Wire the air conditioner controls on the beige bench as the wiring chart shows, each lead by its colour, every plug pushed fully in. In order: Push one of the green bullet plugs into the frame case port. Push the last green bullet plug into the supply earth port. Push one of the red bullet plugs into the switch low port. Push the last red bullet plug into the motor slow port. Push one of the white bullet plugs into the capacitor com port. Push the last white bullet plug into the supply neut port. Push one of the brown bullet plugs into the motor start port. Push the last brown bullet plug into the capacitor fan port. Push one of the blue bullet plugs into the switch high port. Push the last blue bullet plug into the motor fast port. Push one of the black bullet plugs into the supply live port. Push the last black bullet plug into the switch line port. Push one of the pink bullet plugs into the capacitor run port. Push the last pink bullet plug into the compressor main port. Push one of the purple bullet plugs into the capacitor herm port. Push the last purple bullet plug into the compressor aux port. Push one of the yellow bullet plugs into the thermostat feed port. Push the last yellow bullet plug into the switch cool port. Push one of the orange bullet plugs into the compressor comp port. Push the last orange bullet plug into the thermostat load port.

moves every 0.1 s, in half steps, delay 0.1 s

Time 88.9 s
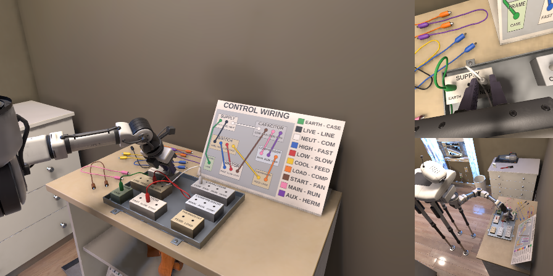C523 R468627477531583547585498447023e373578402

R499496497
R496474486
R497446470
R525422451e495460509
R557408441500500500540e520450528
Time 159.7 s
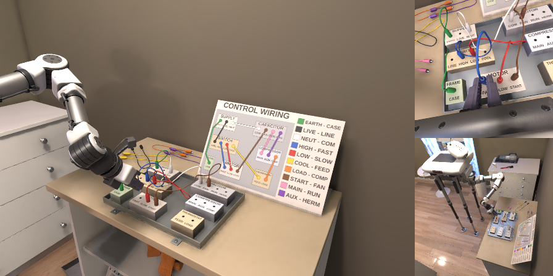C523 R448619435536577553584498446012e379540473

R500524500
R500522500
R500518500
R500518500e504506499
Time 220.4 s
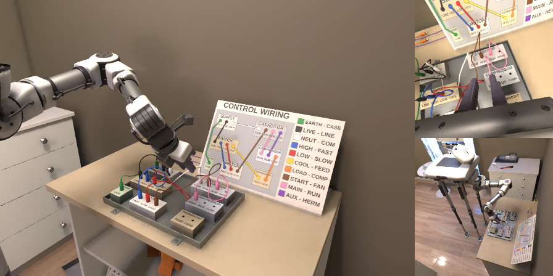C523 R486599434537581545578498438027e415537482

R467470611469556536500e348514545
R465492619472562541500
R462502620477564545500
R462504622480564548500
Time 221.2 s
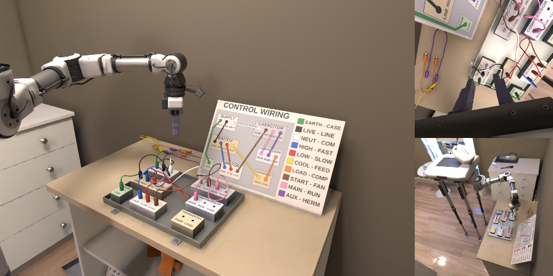C523 R472592482494600499505499400036e386540492

R462558620512556546500e555482487
R467572613516552541500e549510491
R471584608519550538500e549526493
R474586605520548536500e542532493
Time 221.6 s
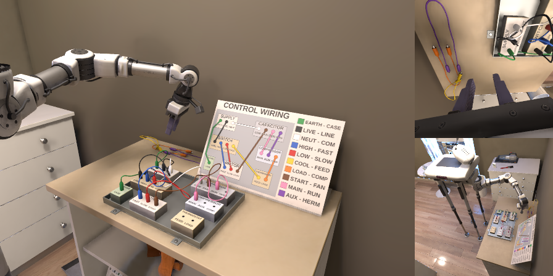C523 R464604507464593512466499406036e396537490

R477580600521544532500e536534493
R481572589523540527500e527530494
R486556569519532519500
R493538548515524513500
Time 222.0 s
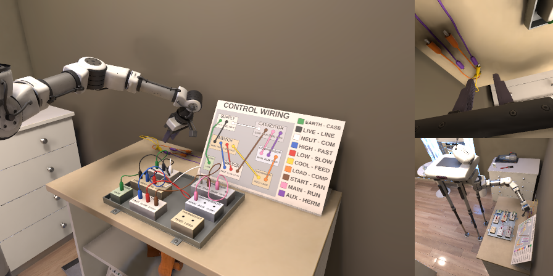C523 R458622529452578539437500422036e404545488

R498518525510514508500
R501506509
hold
hold
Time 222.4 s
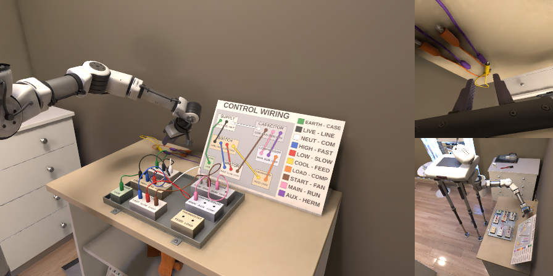C523 R458626534452574547431500428036e405547488

hold
hold
R496522499501496503500
R494546500503494503500
R494558498503494503500
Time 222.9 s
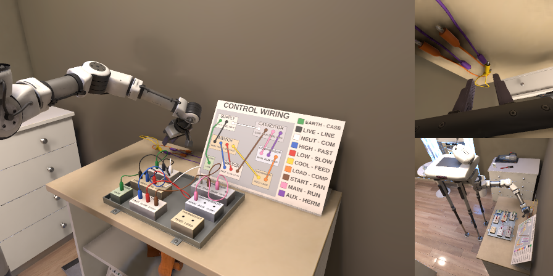C523 R457629533450573546432500426036e406550488

R498550499
R498530499502498501500
hold
R500500500
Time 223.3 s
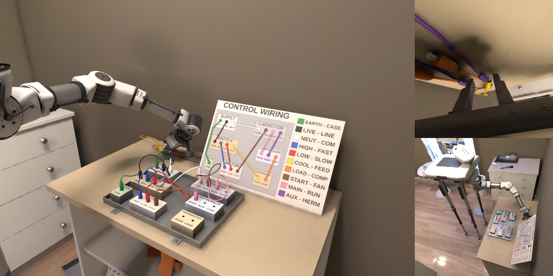C523 R457637533448572546434501425036e408555487

R500500500500500500464
hold
hold
hold
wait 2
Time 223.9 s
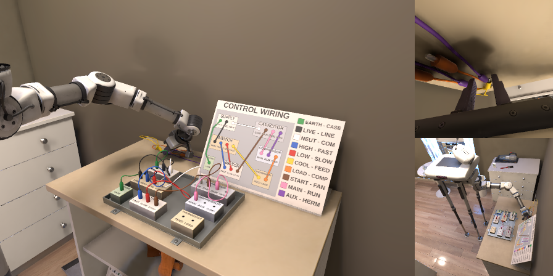C523 R457637533448572546434501425016e408555487

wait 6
R500502500
hold
hold
R501486498
R503470497497498497500e497474503
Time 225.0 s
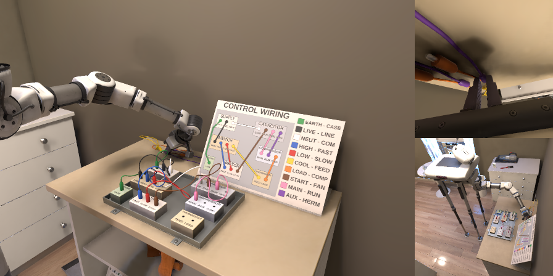C523 R457637533448572546434501425011e408555487

R504450495491488489500
R505442491485480482500
R508440490480474477500
R510444489482472473500
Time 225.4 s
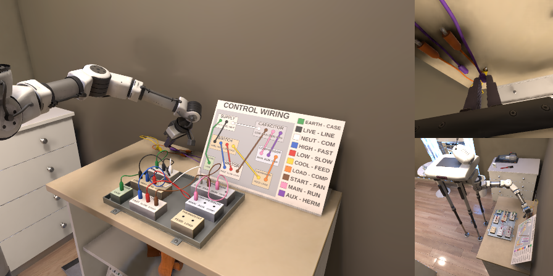C523 R458627532451580536441501419011e405549488

R512430489482472471500
R513414485483470467500e461458508
R518398485481462456500
R524386485480454445500
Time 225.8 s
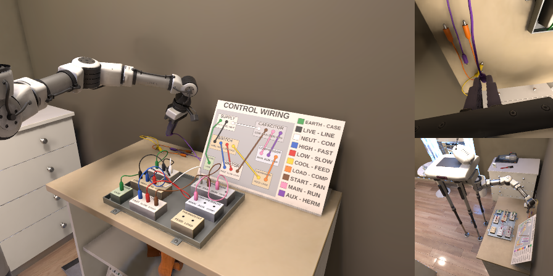C523 R461611529466593516461501408011e398543490

R527382488483448437500e417468510
R529382489488446435500e407474507
R530378491495446433500e402480503
R529374495500448435500e404482498
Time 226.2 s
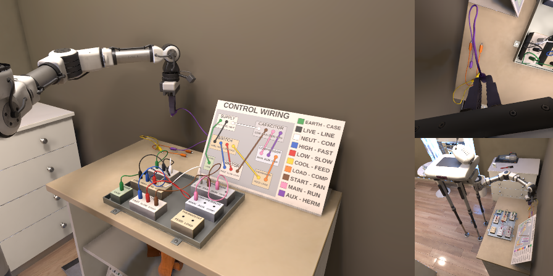C523 R467582526513599501502501400010e376535492

R528370497505452441500e416476491
R528368497509456446500e435466487
R529368495513464456500e454462485
R528370490513470462500e472456484
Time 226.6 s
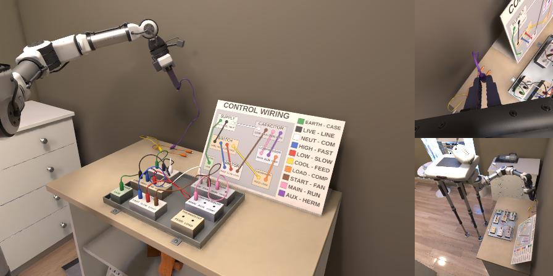C523 R472555526547587516534499406010e362528489

R530376478513472466500e482454484
R533386465514474471500e491452482
R537402447512480477500e509470490
R540416437509486484500e525478496
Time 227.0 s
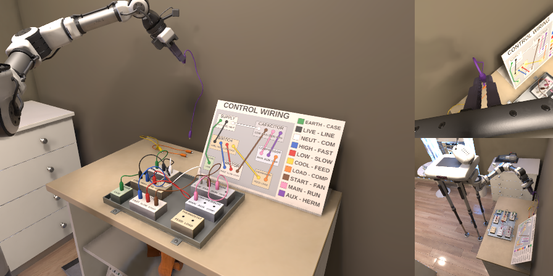C523 R479530518559573533550499413010e361519486

R540428431505492491500e544490502
R542432425503496497500e558494502
R544444411501498498500e567492501
R548454398e576496500
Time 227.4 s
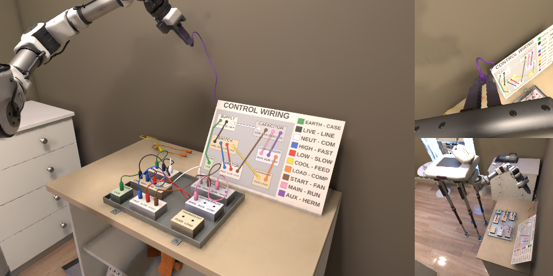C523 R486517505561570537553499415010e368518487

R551472384e583498496
R553488377e587502493
R553496372
R552500370e588486476
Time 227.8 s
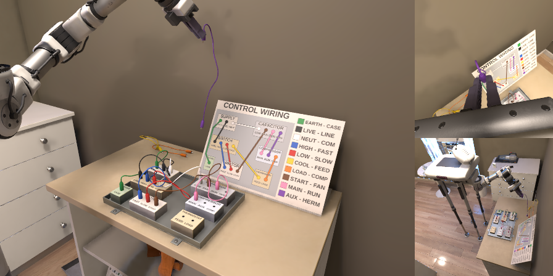C523 R498512477561570537554498416010e390516485

R551500372e594488470
R553500372
R553500372
R552500370
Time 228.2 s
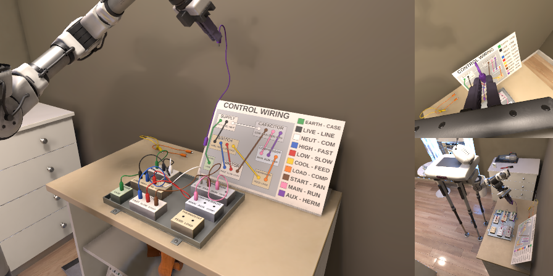C523 R509513450561570537554498416010e409512477

R552500370e595486437
R553506372e597494431
R551520378
R547532383
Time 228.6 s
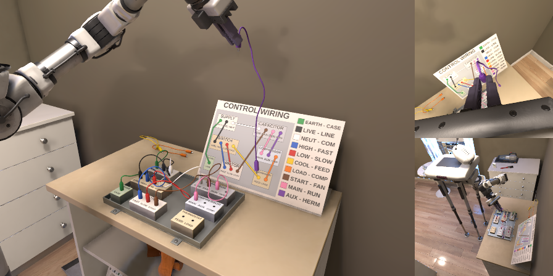C523 R520514423560571537554498416010e428509462

R541548396
R537560407
R533568418e547518452
R531572426e542520455
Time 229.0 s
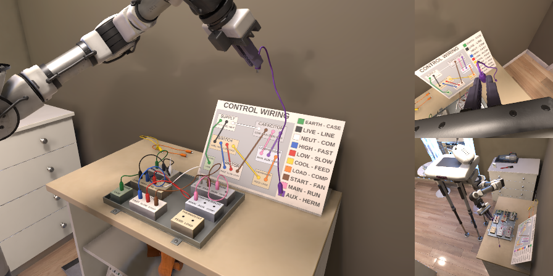C523 R528526403560571537554498416010e441512450

R525584439e538530468
R516598457e530540487
R506610487e518548510
R498614512e505552529
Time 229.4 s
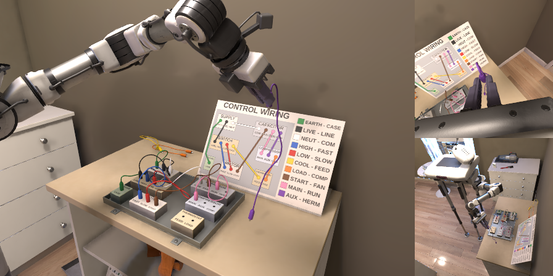C523 R532546394560570537554498416010e447520447

R490610530e494554542
R484604541e484548549
R479596558e472546558
R474588573e462542565
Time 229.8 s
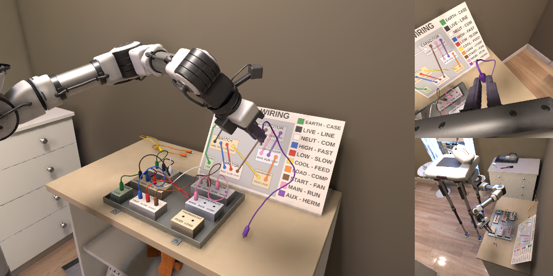C523 R529568403561570537554498416010e444530457

R468578591e446540575
R465574600e435536575
R465578600e433538568
R468586591e436544561
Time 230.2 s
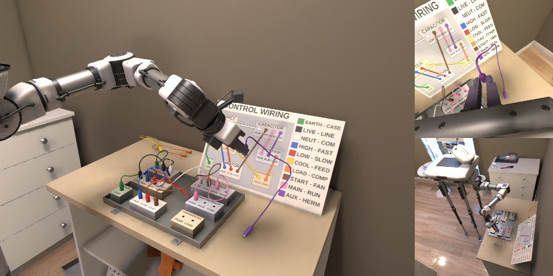C523 R522584422561570537554498416010e431538472

R473586575e444544549
R477578564e452536537
R478562560
R479552558
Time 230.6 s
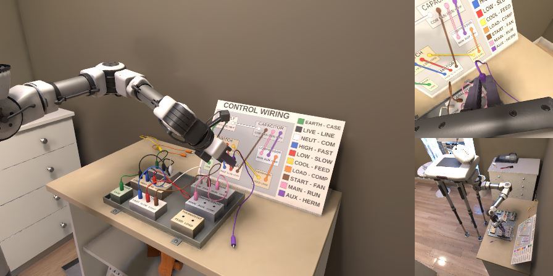C523 R517600437561570537554498416010e420546481

R484550549
R488550536e474522515
R494532519
R497512508
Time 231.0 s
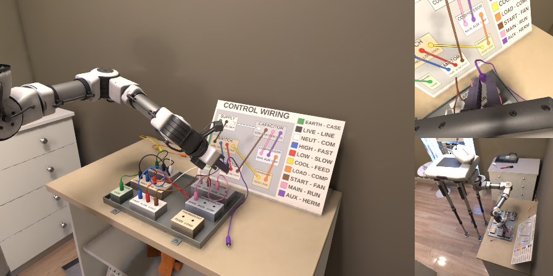C523 R514609444561570537554498416010e415550484

hold
hold
R501522496
R501544496
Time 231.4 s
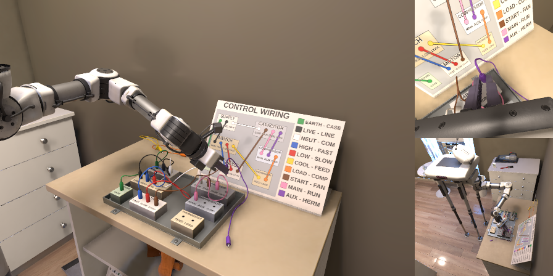C523 R514610445561570537554498416010e414551484

R501548496
R501532496e505514497
R501516498
hold
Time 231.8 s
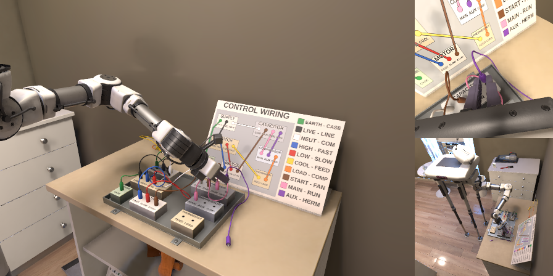C523 R515619444561570537554498416010e416556483

hold
hold
hold
hold
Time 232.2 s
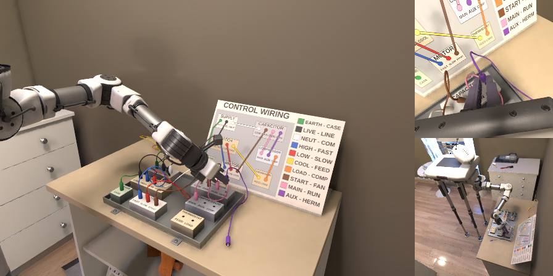C523 R515619444561570537554498416010e416556483

hold
hold
hold
hold
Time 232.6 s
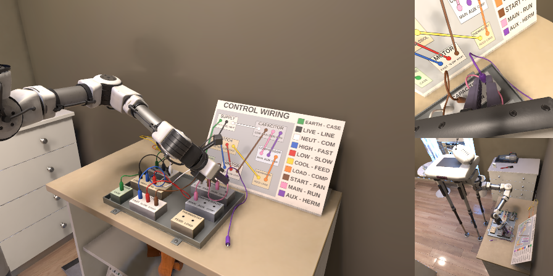C523 R515619444561570537554498416010e416556483

hold
hold
hold
hold
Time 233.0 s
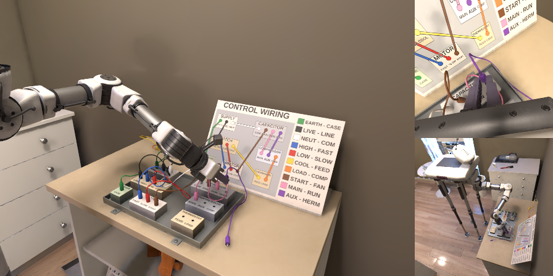C523 R515619444561570537554498416010e416556483

hold
hold
hold
hold
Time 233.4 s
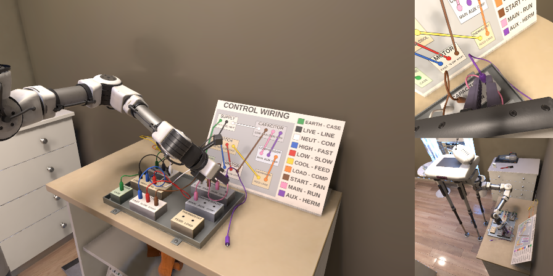C523 R515619444561570537554498416010e416556483

hold
hold
hold
hold
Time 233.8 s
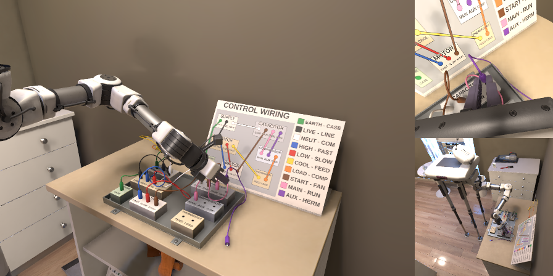C523 R515619444561570537554498416010e416556483

hold
hold
hold
hold
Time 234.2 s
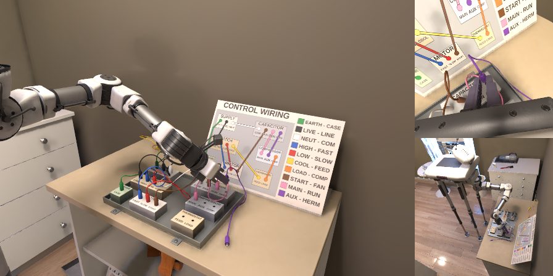C523 R515619444561570537554498416010e416556483

hold
hold
hold
hold
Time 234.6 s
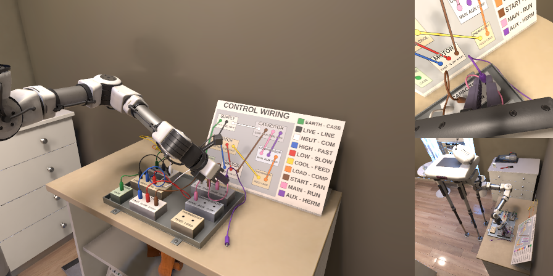C523 R515619444561570537554498416010e416556483

hold
hold
hold
hold
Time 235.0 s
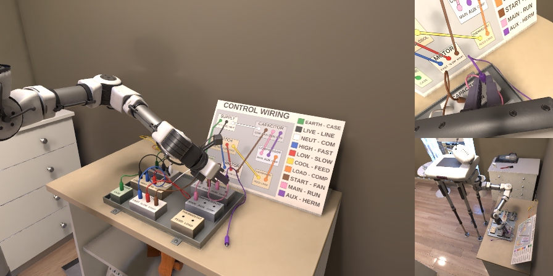C523 R515619444561570537554498416010e416556483

hold
hold
R500510500
R500522500
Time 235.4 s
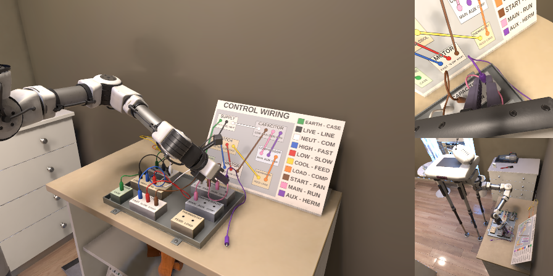C523 R515619444561570537554498416010e416557483

R500528500
R500524500
R503516499
R505508497
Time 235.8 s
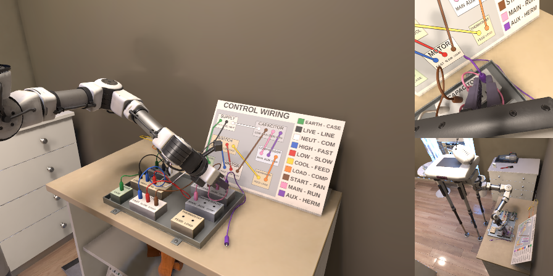C523 R515624444561570537554498416010e416560483

R510502495e510496495
R511500493
hold
R503500499
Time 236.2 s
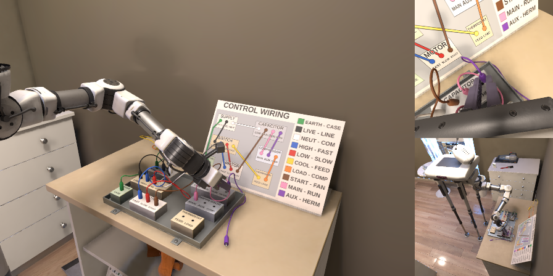C523 R517625443561570537554498416010e418559482

R497498503
R492496506
R490496505
R492498504
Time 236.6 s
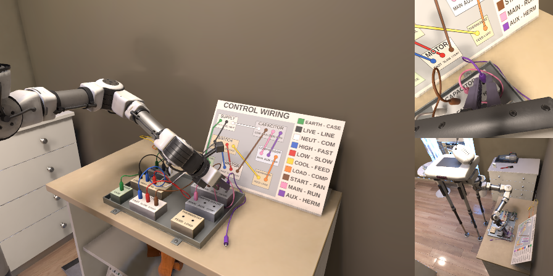C523 R516624444561570537554498416010e417559482

hold
hold
hold
hold
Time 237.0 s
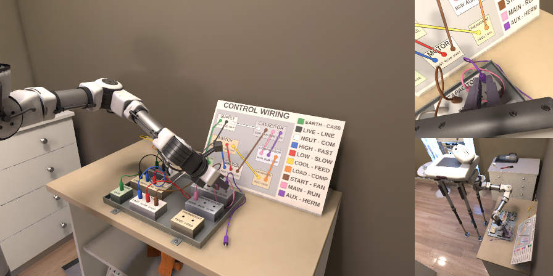C523 R515624444561570537554498416010e416559483

hold
hold
hold
hold
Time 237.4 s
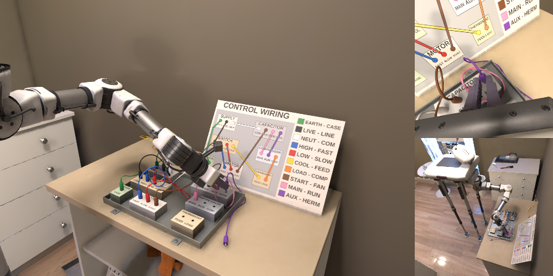C523 R515624444561570537554498416010e416559483

hold
hold
R500504500
R498510499
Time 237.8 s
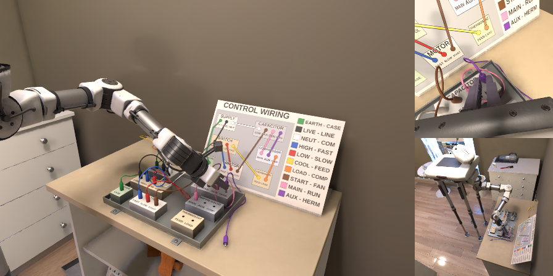C523 R515624444561570537554498416010e416559483

R498512499
R500512500
R500510500
hold
